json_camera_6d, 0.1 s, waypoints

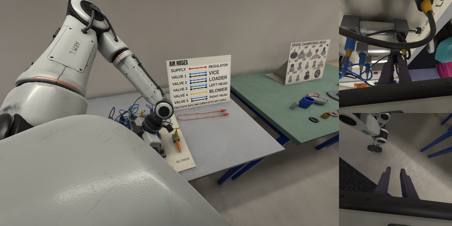R 468 411 36, -24 49 84, 71 -50 50, 27. L -173 181 449, -60 76 25, 51 61 -61, 12. Base. Head 45 45. Camera 511, 0 -71 -71
{"right": {"position": [0.468, 0.411, 0.036], "rotation": [-0.667, -0.709, 0.228, 0.706, -0.504, 0.498], "gripper": 0.027}, "left": {"position": [-0.173, 0.181, 0.449], "rotation": [0.610, 0.240, 0.755, 0.512, 0.608, -0.607], "gripper": 0.012}, "base": [0.000, 0.000, 0.000], "head": [0.785, 0.787]}

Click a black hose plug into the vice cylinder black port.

{"right": {"position": [0.467, 0.410, 0.035], "rotation": [-0.674, -0.706, 0.216, 0.696, -0.510, 0.505], "gripper": 0.027}, "left": {"position": [-0.173, 0.181, 0.449], "rotation": [0.613, 0.238, 0.754, 0.511, 0.608, -0.608], "gripper": 0.027}, "base": [0.000, 0.000, 0.000], "head": [0.777, 0.785]}
